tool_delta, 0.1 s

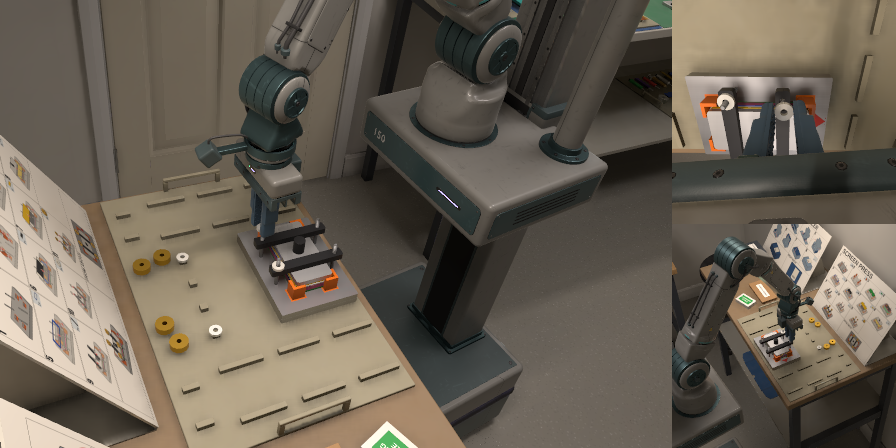R -17 651 721, 0 100 0, -54 0 84, 17. Base. Camera 746, 9 66 75, 99 -14 0

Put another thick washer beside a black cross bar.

R499499502500500500496 B500500500
